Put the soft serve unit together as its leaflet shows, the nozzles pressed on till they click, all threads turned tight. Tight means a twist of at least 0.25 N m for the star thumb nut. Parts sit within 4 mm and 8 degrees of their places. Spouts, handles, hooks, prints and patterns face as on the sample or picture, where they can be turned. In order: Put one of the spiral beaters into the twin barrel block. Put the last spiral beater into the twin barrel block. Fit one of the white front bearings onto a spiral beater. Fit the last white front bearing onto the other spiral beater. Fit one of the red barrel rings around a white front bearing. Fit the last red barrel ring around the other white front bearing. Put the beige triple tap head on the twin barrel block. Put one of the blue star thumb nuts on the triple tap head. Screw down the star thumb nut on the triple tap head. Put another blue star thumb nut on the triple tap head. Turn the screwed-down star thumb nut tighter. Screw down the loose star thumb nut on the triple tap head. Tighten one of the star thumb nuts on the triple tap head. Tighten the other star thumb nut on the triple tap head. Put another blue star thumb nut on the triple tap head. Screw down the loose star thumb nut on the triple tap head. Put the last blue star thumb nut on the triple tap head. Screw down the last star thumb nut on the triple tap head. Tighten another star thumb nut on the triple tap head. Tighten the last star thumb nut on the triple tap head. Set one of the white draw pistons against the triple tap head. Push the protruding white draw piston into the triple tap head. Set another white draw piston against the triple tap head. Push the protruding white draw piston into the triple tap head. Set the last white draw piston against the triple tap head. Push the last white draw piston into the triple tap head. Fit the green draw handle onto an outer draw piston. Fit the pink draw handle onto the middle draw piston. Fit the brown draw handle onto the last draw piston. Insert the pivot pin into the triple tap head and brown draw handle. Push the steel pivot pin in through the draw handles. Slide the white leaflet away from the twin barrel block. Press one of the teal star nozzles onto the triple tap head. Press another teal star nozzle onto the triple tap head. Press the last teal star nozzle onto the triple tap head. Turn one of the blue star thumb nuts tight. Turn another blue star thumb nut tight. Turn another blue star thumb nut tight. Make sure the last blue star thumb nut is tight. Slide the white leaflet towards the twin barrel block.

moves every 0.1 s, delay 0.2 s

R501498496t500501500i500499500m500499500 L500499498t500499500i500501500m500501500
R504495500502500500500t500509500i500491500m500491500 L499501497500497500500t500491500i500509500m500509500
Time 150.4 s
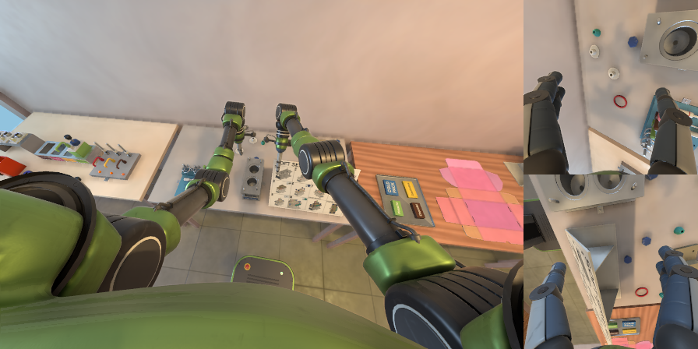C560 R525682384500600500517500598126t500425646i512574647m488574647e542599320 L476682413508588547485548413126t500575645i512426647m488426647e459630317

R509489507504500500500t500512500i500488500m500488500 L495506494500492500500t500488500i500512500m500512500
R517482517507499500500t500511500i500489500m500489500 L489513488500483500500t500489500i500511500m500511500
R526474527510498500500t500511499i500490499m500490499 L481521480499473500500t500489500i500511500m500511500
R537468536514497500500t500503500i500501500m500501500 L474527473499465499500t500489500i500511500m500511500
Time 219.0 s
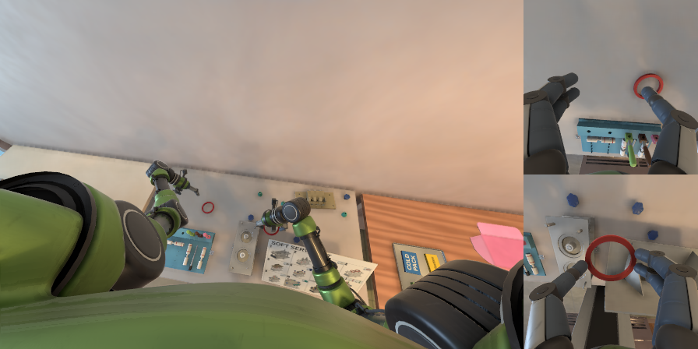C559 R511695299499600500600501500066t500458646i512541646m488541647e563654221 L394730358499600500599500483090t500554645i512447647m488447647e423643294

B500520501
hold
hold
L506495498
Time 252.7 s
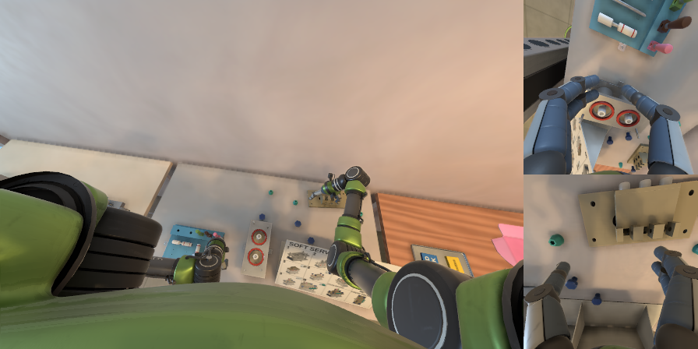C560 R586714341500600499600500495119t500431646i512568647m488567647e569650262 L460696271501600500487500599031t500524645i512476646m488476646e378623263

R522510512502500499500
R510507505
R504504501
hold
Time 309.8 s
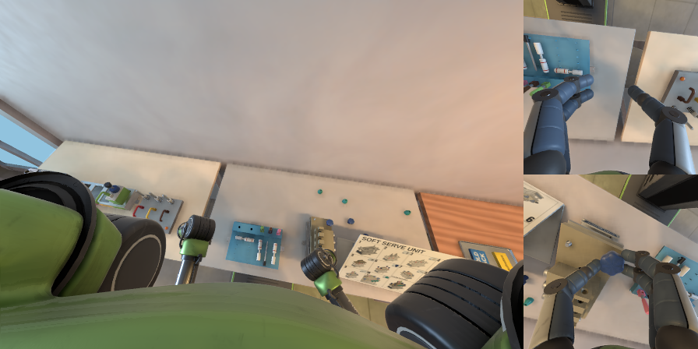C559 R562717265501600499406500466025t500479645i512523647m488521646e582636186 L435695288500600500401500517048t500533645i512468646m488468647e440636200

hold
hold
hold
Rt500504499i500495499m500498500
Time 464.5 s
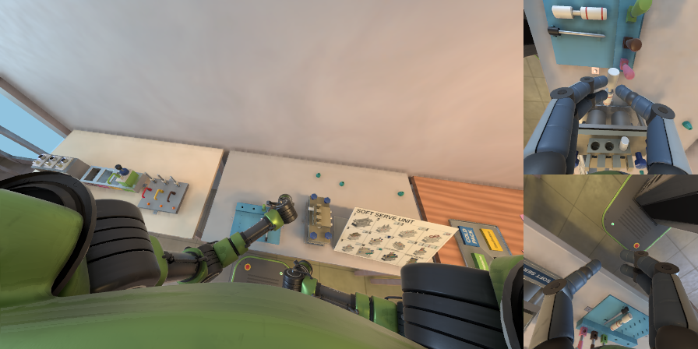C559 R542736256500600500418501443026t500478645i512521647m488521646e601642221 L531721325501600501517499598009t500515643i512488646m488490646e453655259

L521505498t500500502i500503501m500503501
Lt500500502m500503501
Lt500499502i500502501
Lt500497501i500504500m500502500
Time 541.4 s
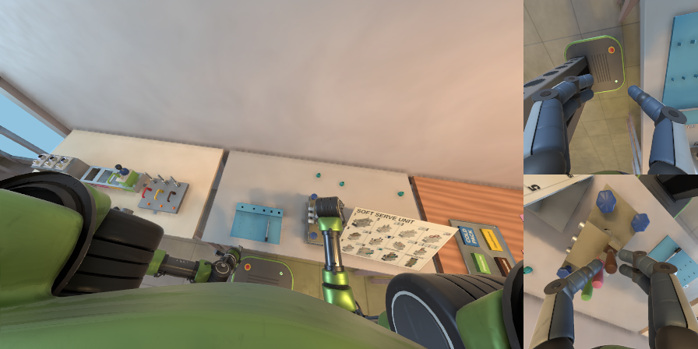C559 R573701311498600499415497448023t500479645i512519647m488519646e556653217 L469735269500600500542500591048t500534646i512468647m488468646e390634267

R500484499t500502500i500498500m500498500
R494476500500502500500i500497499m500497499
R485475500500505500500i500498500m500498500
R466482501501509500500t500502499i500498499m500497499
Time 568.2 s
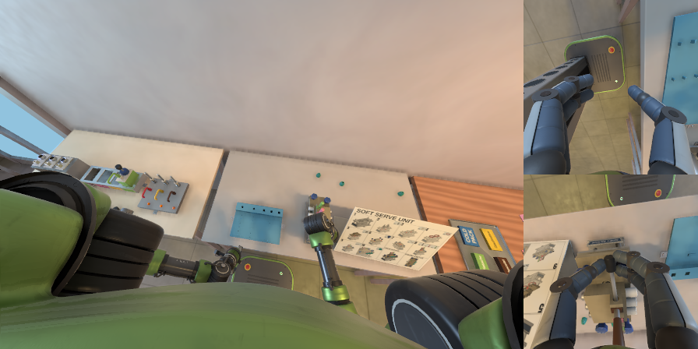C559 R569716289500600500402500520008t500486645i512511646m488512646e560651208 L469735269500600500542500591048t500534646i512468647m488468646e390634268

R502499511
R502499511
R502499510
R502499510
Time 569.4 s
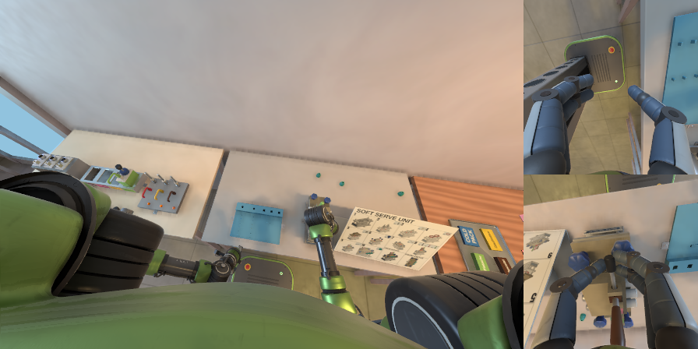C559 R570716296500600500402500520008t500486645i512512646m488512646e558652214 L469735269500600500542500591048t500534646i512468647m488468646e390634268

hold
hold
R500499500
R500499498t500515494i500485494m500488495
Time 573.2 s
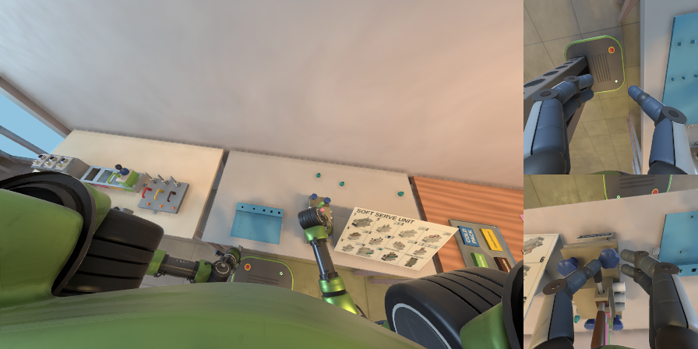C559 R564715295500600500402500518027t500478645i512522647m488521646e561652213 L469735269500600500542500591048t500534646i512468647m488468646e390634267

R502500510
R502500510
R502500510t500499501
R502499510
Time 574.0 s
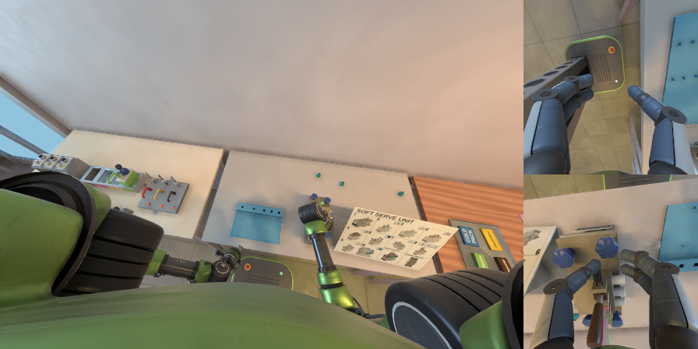C559 R565716300500600500402500518027t500477646i512522647m488521646e560653218 L469735269500600500542500591048t500534646i512468647m488468646e390634268

R502500510t500499500
R502500509
hold
hold
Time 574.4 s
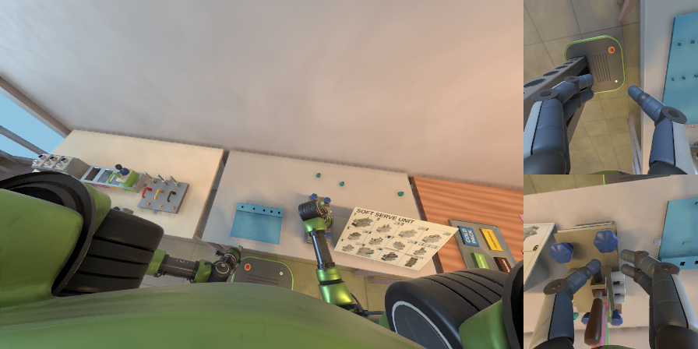C559 R565716302500600499402500518027t500478646i512522647m488521646e559654220 L469735269500600500542500591048t500534646i512468647m488468646e390634268

Rt500498500
hold
hold
R500499499 L505495502499499500500t500495500i500505500m500504500
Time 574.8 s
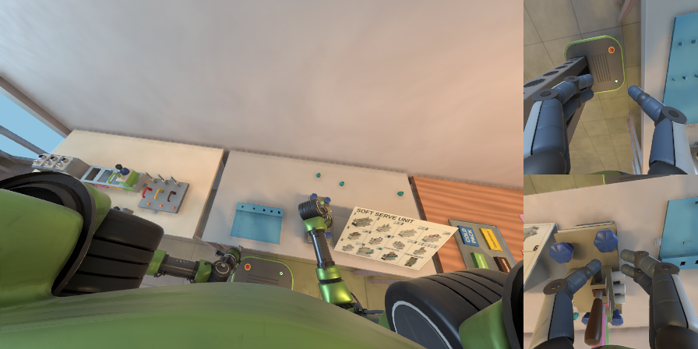C559 R565716302500600499402500518027t500478645i512522647m488521646e559654221 L469735269500600500542500591048t500534646i512468647m488468646e390634268

R499499492t500493500i500504500m500505500 L511488503497497499500
R499496487502499500500t500488500i500508500m500508500 L521477506494495498500t500495500i500505500m500504500
R499492483503500500500t500488500 L529467509492493497500t500494500i500505500m500504500
R501478487505501500500t500495500 L538456514490492496500t500495500i500505500m500504500
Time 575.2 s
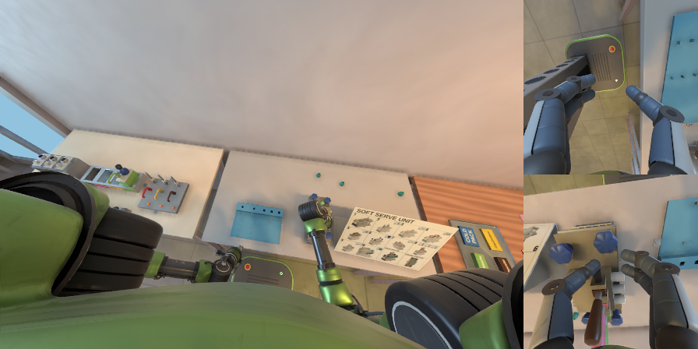C559 R565715301500600500402500518031t500475645i512523647m488523646e559653219 L471733269500600498541502591041t500530646i512472647m488471646e390634264

R504461496508501500500t500501500 L544448518488491495500m500504500
R512445511509502500500 L548442522486491493500t500498499i500501500m500501500
R520437524510504500500 L548440526485491492500t500492498i500505499m500505499
R529441540510506500500 L547440528484492492500t500499500i500501500m500502500
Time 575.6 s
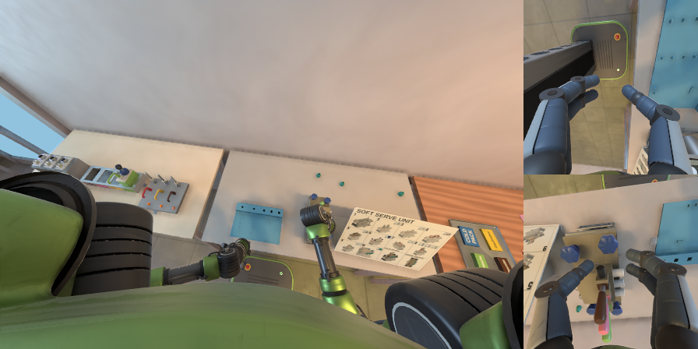C559 R565708298500600506402499519045t500468645i512529647m488529646e560652214 L483720273505599486532511594032t500525646i512476646m488475646e394637242

R537451551509509500500 L546440530484492492500
R543469561507513499500 L546440530484493491500t500504501
R546487566506516498500 L545440530484493491500
R545506568504520497500 L545440530484494490500i500499500
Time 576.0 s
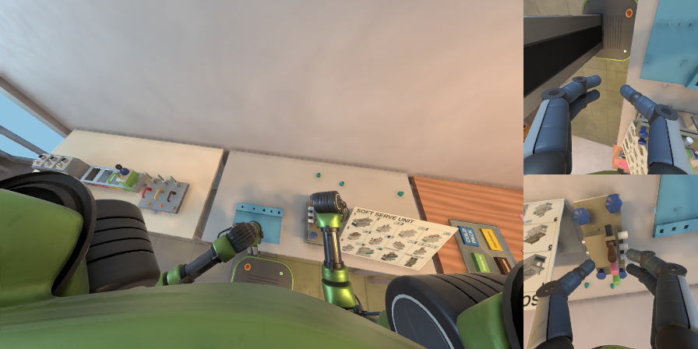C559 R574690311501599517403496525043t500469645i512530647m488529646e557654220 L498700281516594470524525594028t500522645i512478646m488477646e412644232

R542520568504522497500 L544440530484494490500
R536532564503523496500 L542442529485494490500
R529539558503523495500 L539445527486495491500
R521538545502519495500 L531455521488496492500
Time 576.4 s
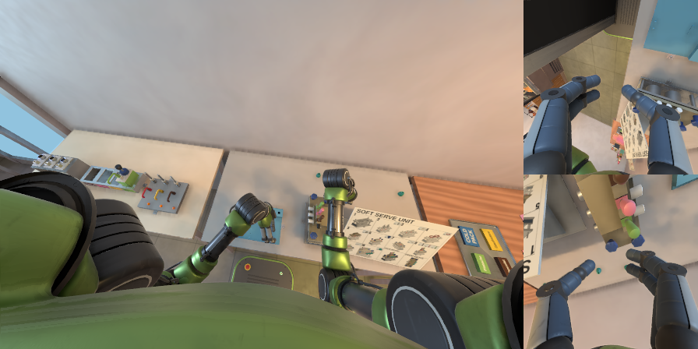C559 R589692332507598520411497546043t500469645i512530647m488529646e557655242 L513681290528585456521539590030t500524645i512477646m488477646e432652240

R514531531502513496500 L522467515491497494500
R507520517502508498500 L513480508
hold
L502495499499499499500
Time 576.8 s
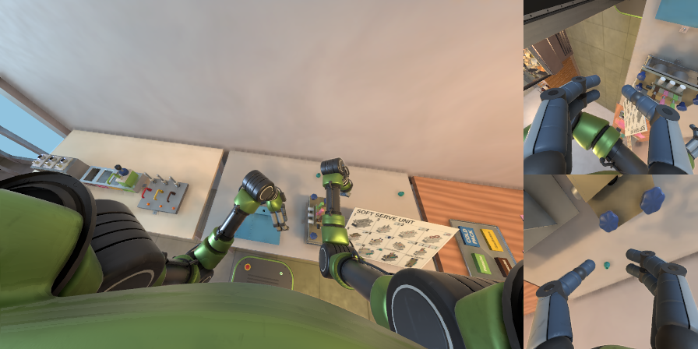C560 R596703346516597519422500562043t500469645i512530647m488529646e560652259 L523667296537576447520549585030t500524645i512477646m488477646e446655252

hold
hold
hold
hold
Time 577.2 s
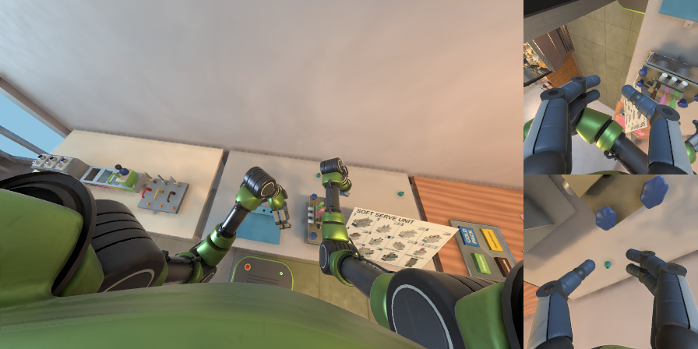C560 R596705348516596520423499564043t500469645i512530647m488529646e561651262 L524665297538575446520550584030t500524645i512477646m488477646e448655256

hold
L499500499
L498500499
hold
R499499499
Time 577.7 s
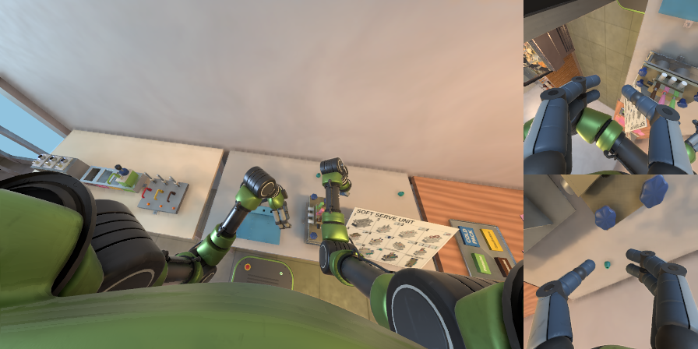C560 R596705348516597520423499564043t500469645i512530647m488529646e560651262 L524665297538575446520550584030t500524645i512477646m488477646e448655255

hold
hold
B501499500
B503494500
B507486500
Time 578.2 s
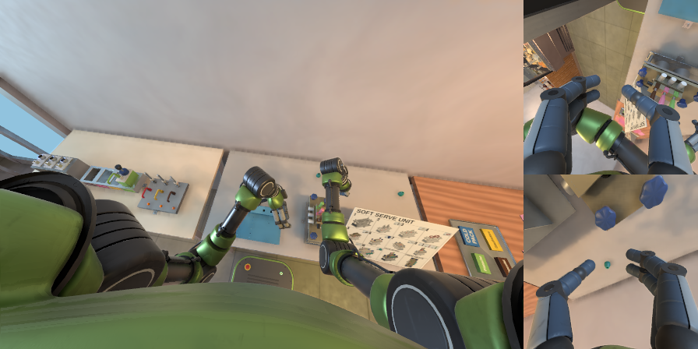C560 R596705348516597520423499564043t500469645i512530647m488529646e560651262 L524665297538575446520550584030t500524645i512477646m488477646e448655255

B512476500
B518467500
B522459500
B525453500
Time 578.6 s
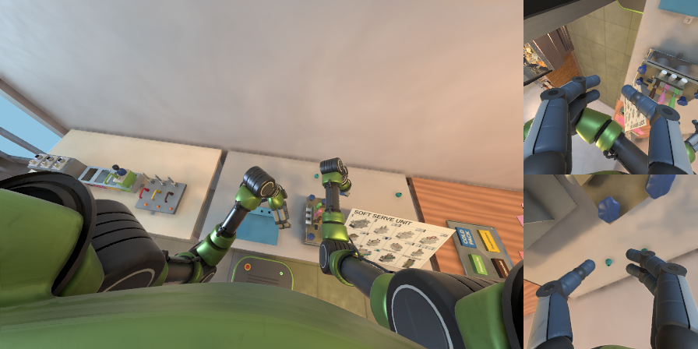C559 R598704348517596521423500564043t500469645i512530647m488529646e563651263 L525665298539575446520550584030t500524645i512477646m488477646e451655256

B527448499
B530444499
B531441500
B532440500
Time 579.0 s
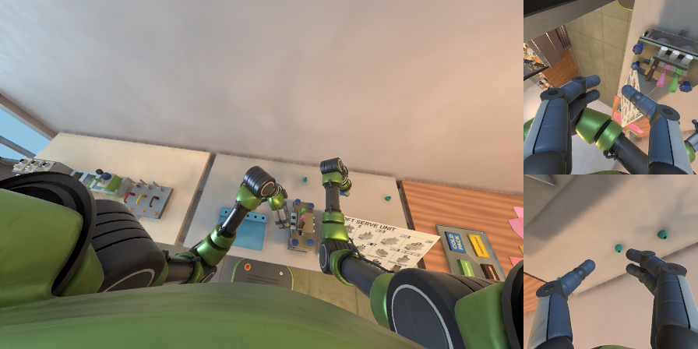C560 R597705348516597520423500564043t500469645i512530647m488529646e561651262 L524666297538575446520550584030t500524645i512477646m488477646e448655255

B532439500
B532441500
B530444500
B527448499
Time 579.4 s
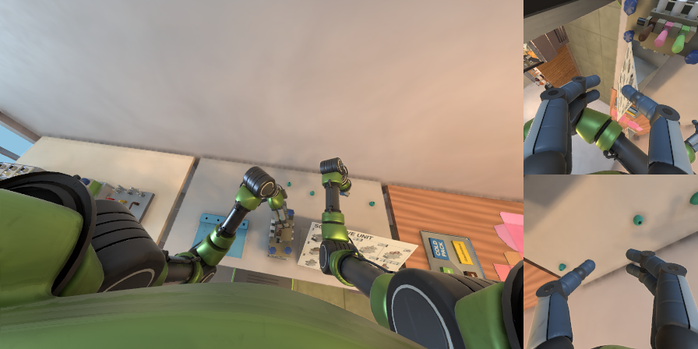C560 R596705348516597520423499564043t500469645i512530647m488529646e561651262 L524665297538575446520550584030t500524645i512477646m488477646e448655255

B524453499
R497498497500500499500 B521460500
B517468500
B513476500
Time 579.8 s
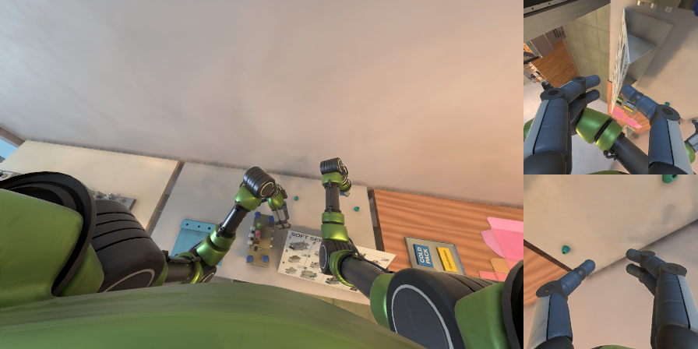C560 R596705347516597520423499564043t500469645i512530647m488529646e559651261 L523666297538575446520550584030t500524645i512477646m488477646e447655254

B508485500
hold
R497498499
hold
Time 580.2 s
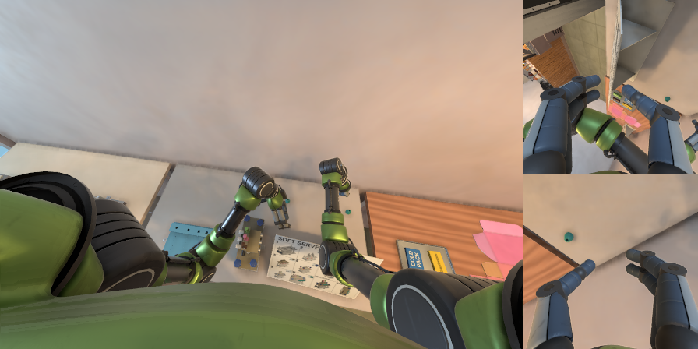C560 R595705347517597520423500564043t500469645i512530647m488529646e559651261 L523666297538575446520550584030t500524645i512477646m488477646e446655254

hold
R501500500
hold
hold
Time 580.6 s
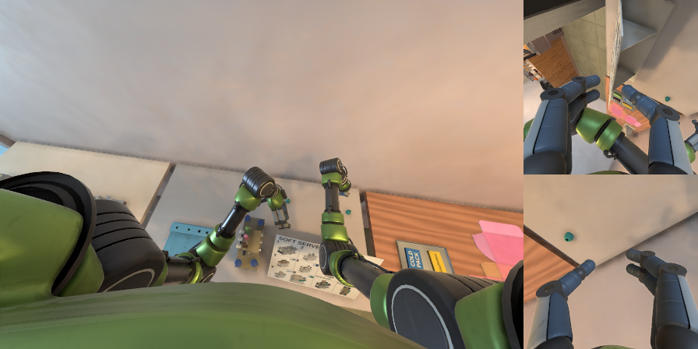C559 R597705348517596520423500564043t500469645i512530647m488529646e561651262 L524665297539575446520550584030t500524645i512477646m488477646e449655255

hold
hold
hold
hold
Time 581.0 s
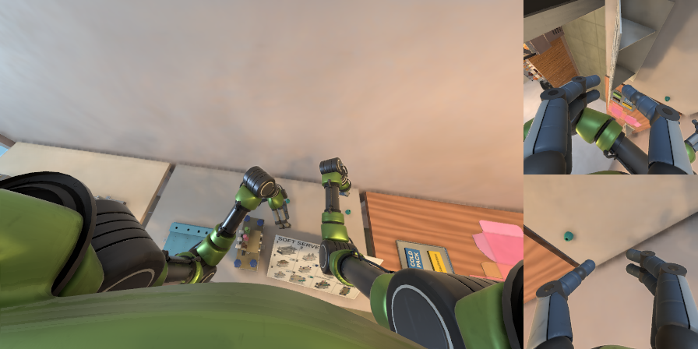C560 R596705348517597520423500564043t500469645i512530647m488529646e560651262 L524666297538575446520550584030t500524645i512477646m488477646e447655255

hold
hold
hold
R500502499 L500502499
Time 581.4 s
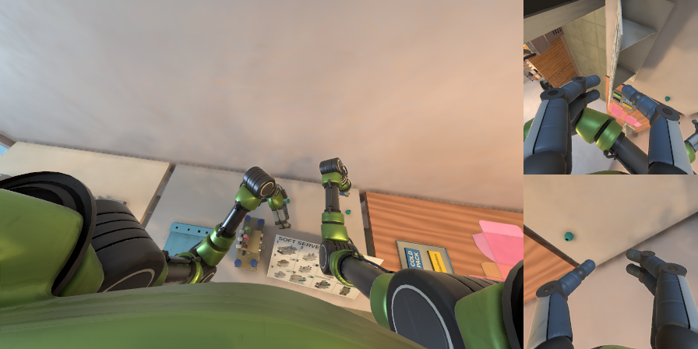C560 R596705348517596520423500564043t500469645i512530647m488529646e561651262 L524665297538575446520550584030t500524645i512477646m488477646e448655255

R499508499e500509501 L499509498e500509500
R499517498e500518501 L499518498e500518500
R499525499e500525501 L499526499e500526500
R500528499e500528501 L500528499e501528501
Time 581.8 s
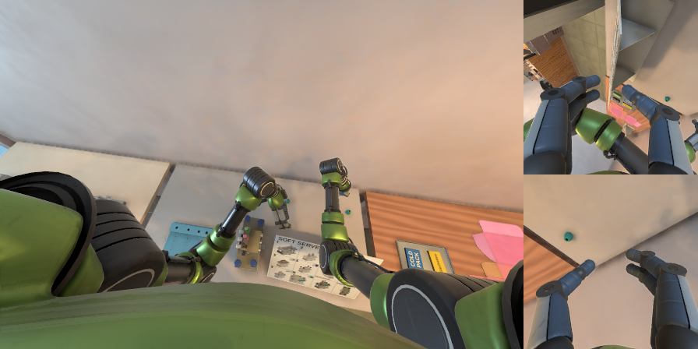C560 R596706348517596520423500564043t500469645i512530647m488529646e560651262 L524666297538575446520550584030t500524645i512477646m488477646e448655255

R500525500e500528501 L500525500e502528502
R500518499e500521501 L500518499e502521502
hold
hold
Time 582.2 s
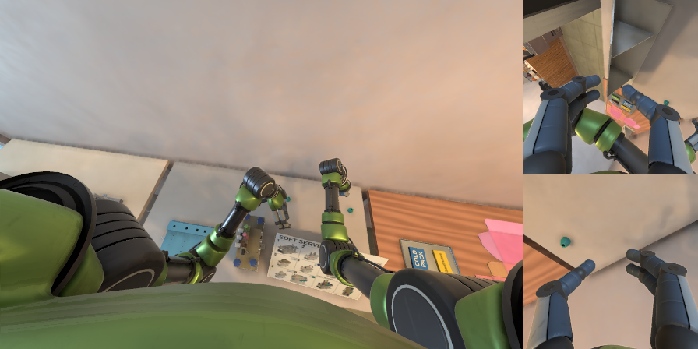C560 R596706348517596520423500564043t500469645i512530647m488529646e560651262 L524666297538575446520550584030t500524645i512477646m488477646e448655255

hold
hold
L499500499
hold
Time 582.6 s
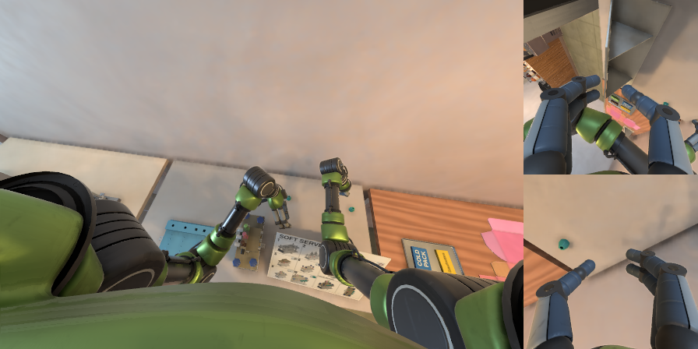C560 R596705348517596520423500564043t500469645i512530647m488529646e560651262 L524665297538575446520550584030t500524645i512477646m488477646e448655255

L499500499
L496502497
L493504494
L488508490
R499499499 L486511488
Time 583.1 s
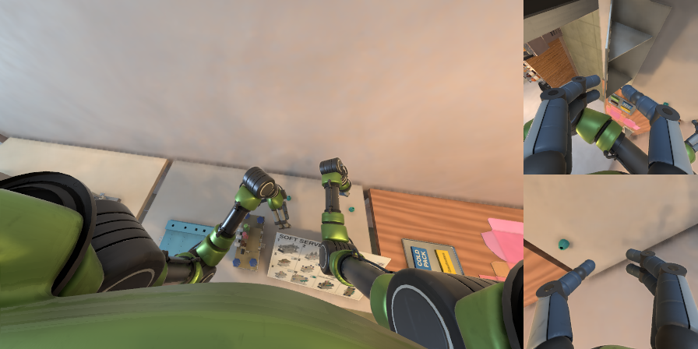C560 R596705348517596520423500564043t500469645i512530647m488529646e560651262 L524666297538575446520550584030t500524645i512477646m488477646e448655255

L489511489
L495509492
L499506495
L500503497
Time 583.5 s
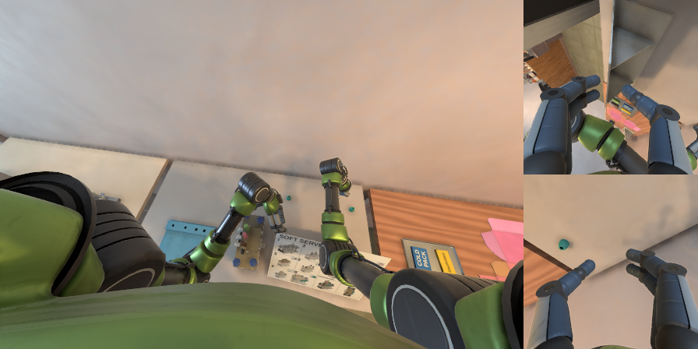C560 R596705348517596520423500564043t500469645i512530647m488529646e561651262 L520669294538575446520550584030t500524645i512477646m488477646e444655250

hold
hold
hold
hold
hold
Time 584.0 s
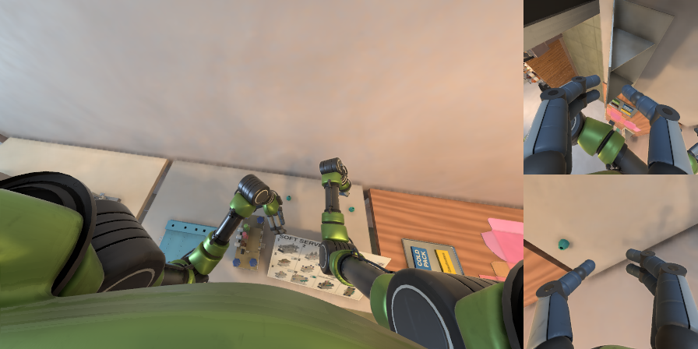C560 R596705348517596520423500564043t500469645i512530647m488529646e560651262 L520670293538575446520550584030t500524645i512477646m488477646e443655249

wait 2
R506503497500503500500 L501502497t500495500i500505500m500504500
R515509493500507500500 L502505495
R531519487500514500500 L504509492t500495500
R546528482500521500500 L506512490t500499500i500501500m500499500
R558536477500527500500 L507513489t500492498i500505499m500505499
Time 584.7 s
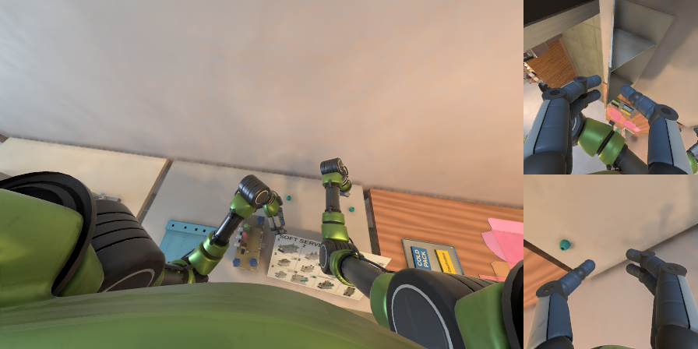C560 R598706347517597520425500566043t500469645i512530647m488529646e561651262 L520671293538575446520550584024t500521646i512480646m488480646e442655249

R564541475500531500500 L508514489t500499500i500501500m500502500
R563541474500531500500 L507514489t500493498i500505499m500505499
R557538476500529500500 L507514490t500502501i500499501m500500501
R542531481500523500500 L506512490m500500501
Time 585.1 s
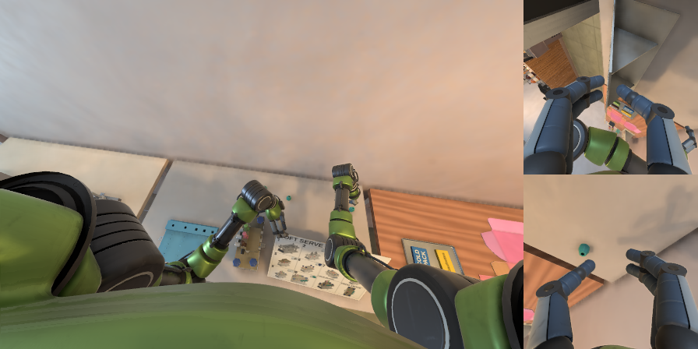C560 R614717341522597514445500583043t500469645i512530647m488529646e566649266 L522675290538575446520550584016t500516645i512484646m488483646e440654248

R525523488500516500500 L505509492
R511513494500509499500 L502506494i500499500
Lt500501500
R500501498500502500500 L499501498
